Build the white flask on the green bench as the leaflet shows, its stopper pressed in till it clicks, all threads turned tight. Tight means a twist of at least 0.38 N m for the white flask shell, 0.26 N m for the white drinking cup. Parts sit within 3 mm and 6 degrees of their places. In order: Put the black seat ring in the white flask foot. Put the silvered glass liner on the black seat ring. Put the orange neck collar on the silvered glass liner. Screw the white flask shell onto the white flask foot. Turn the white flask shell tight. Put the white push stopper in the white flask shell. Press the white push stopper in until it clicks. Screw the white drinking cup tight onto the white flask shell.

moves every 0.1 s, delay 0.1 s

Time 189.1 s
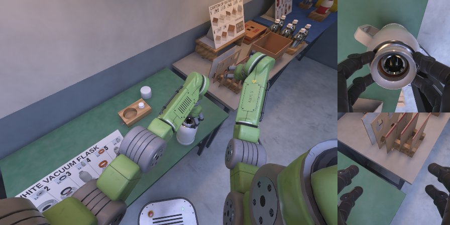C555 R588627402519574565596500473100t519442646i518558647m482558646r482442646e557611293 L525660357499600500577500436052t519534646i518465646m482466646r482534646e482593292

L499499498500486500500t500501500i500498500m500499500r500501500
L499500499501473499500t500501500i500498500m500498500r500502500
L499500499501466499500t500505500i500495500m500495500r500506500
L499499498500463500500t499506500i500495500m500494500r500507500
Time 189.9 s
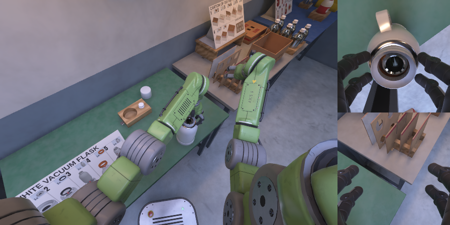C555 R588627402519574565596500473100t519442646i518558647m482558646r482442646e557611293 L524660356500600500600500507066t519541646i518459646m482459646r482542646e482597292

Re500499501 L499499498500481500500e501507501
hold
hold
L499499499
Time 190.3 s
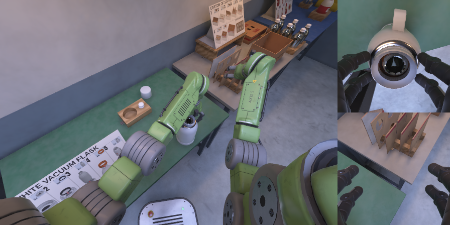C555 R588626402519574565596500473100t519442646i518558647m482558646r482442646e557611293 L524659356500600500593500537067t519541646i518459646m482459646r482542646e482600292

Lt500497500i500503500m500503500r500497500
Lt500492500i500509500m500508500r500492500
Lt500488500i500512500m500512500r500488500
Lt500497500i500505500m500505500r500495500
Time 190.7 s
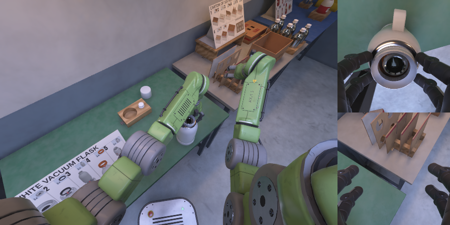C555 R588626402519574565596500473100t519442646i518558647m482558646r482442646e557611293 L524659356500600500593500537058t519537646i518463646m482463646r482537646e482599292

Lt500488498i500517497m500518497r500483497
L499502499t500476493i500534489m500535488r500467489
L499505499t500468489i500544482m500545481r500456482
L499508499
L499511499i500542483
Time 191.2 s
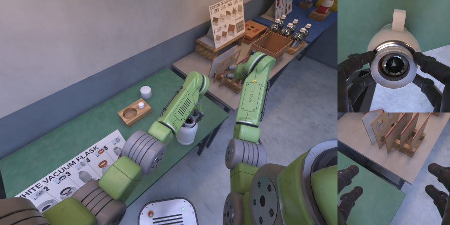C555 R588626402519573565596500473100t519442646i518558647m482558646r482442646e557611293 L525659357500600500593500537051t519534646i518466646m482464647r482535646e482599293

L498514499t499471490
L498517499t499473491i500540484m500543483r500459483
L498519498t499477494i500534489m500537488r500465488
L498520498t499482495i500528492m500531491r500471491
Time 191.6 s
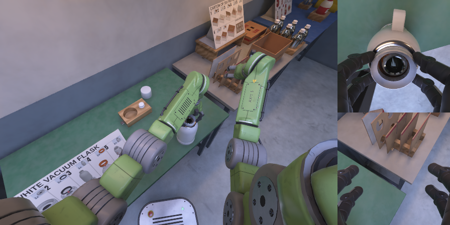C555 R588626403519573565596500473100t519442646i518558647m482558646r482442646e557611295 L525660358500600500593500537051t519533646i518466646m482464646r482535646e483599295

L498521498t499487498i500522496m500524495r500478495
L498522498500502500500t499492499i500515498m500517497r500485497
L497522498500511500500t499497500i500508499m500510499r500493499
L497523498500521500500t500499500i500505500m500508500r500495500
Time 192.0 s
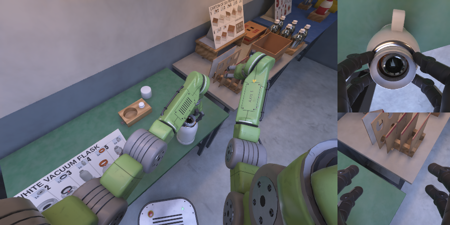C555 R588626403519573565596500473100t519442646i518558647m482558646r482442646e557611295 L526660359500600500593500536052t519534646i518465645m482463646r482534646e483599295

L497523498500528500500
L497521497499532500500t500497500i500507501m500510500
L497521498498531500500t500496499i500508501m500511499r500492499
L497522498498528500500t499495499i500509501m500512499r500490499
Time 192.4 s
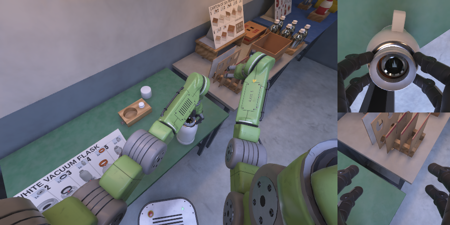C555 R588626403519573565596500473100t519442646i518558647m482558646r482442646e557611295 L525660359499600502600501499054t519535646i518465644m482462646r482536646e483599295

L497522498498524500500t499494499i500510501m500514499r500489499
L498522498498521500500i500512501m500515499r500487499
R500502503500500500500 L498522498498520500500t500492499i500513500m500516498r500486498
L497523498497520500500t500491499i500515500m500518498r500484498
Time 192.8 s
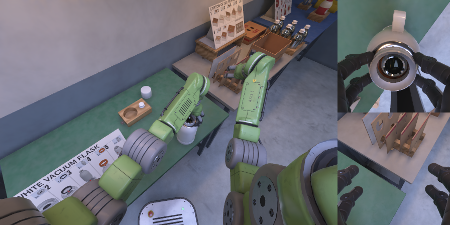C555 R588626403519573565596500473100t519442646i518558647m482558646r482442646e557611295 L526660359500600502593501464054t519534646i518465644m482462646r482536645e483597295

L497523497497520500500i500516500m500519498r500483498
R501501502 L497523496497521500500t499490498i500517499m500520497r500482497
L498524495497522500500t499489498i500519499m500522497r500480497
L498524495497520501500t499488498i500520498m500523496r500479496
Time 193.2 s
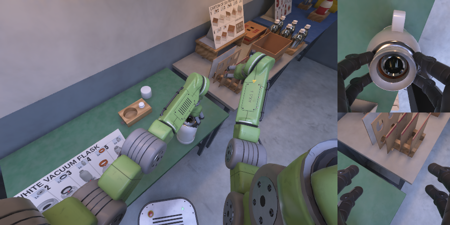C555 R588626403519573566596500473100t519442646i518558647m482558646r482442646e557611295 L525660359500600503580502441053t519534646i518465644m482462646r482536645e483597294

L497523495497513501500t499487498i500521498m500525496r500478496
Lt499486498i500523497m500526495r500476496
Lt499485497i500524496m500527494r500475495
Lt499484496i500525495m500529493r500473494
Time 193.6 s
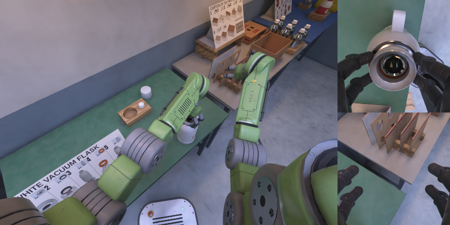C555 R588626403519573566596500473100t519442646i518558647m482558646r482442646e557611295 L526660359501600503569502428053t519534646i518465644m482462646r482536645e482596294

L496524494t499483496i500527495m500530493r500472494
Lt499482496i500528495m500531493r500471493
L496524494496504501500i500529494m500532492r500470493
L496524494496510501500t499481495i500530493m500534491r500468492
L496524494497516501500
L496525494497519502500t499479494i500532492m500536490r500466490
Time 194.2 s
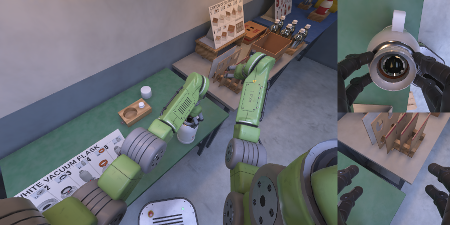C555 R588626403519573566596500473100t519442646i518558647m482558646r482442646e557611295 L526660360501600503566502425053t519534646i518465644m482462646r482536645e482596294

L496525494497520502500t499478494i500534491m500537489r500465490
L495524494497521502500t499477494i500535491m500538489r500464489
L494524494497519502500t499476493i500536490m500539488r500463488
L494524494497513502500i500537489m500541487r500462488
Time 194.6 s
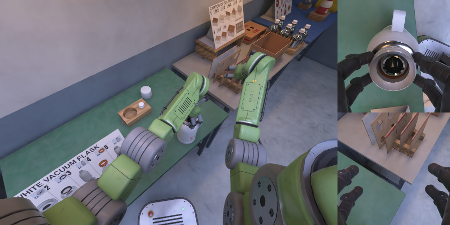C555 R588626403519573566596500473100t519442646i518558647m482558646r482442646e557611295 L526660359501600503544502410052t519533645i518465644m482462646r482536645e482595294

Lt499475492i500538488m500542486r500460487
Lt499474492i500539488m500543485r500459486
Lt499473491i500540487m500544484r500458485
L495522495
L497512496499501501500t499481495i500531493m500534491r500468491
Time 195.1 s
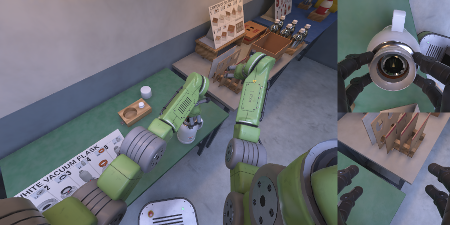C555 R588626403519573566596500473100t519442646i518558647m482558646r482442646e557611295 L526660359501600503535502406052t519533645i518465644m482462646r482536645e482594294

L498502498500500500500t499497500i500510501m500513499r500489499
L499500499t499508501i500494502m500497500r500505501
Lt499510501i500491502m500494501r500508501
Lt500509501i500489502m500492501r500508501
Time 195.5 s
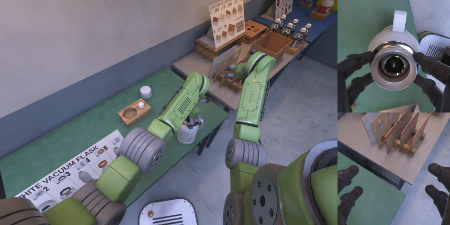C555 R588626402519573565596500473100t519442646i518558647m482558646r482442646e557611293 L526660358501600503536502407057t518538646i518464646m482463646r482538646e482594292

Lt500507500i500494500r500507500
Lt500502500i500499500m500498500r500502500
Lt500499500
Li500501500m500501500r500498500
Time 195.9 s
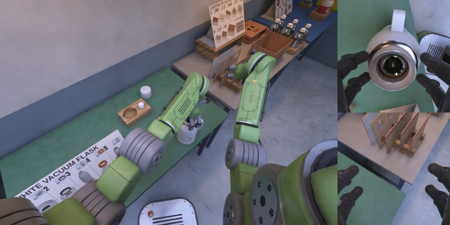C555 R588626402519573565596500473100t519442646i518558647m482558646r482442646e557611293 L526660358501600502535502406072t518545647i518456647m482456647r482545647e482594292

Lt500498500
Lm500501500r500499500
hold
L498490499500499500500t500495500i500505500m500505500r500495500
L496473500499498500500
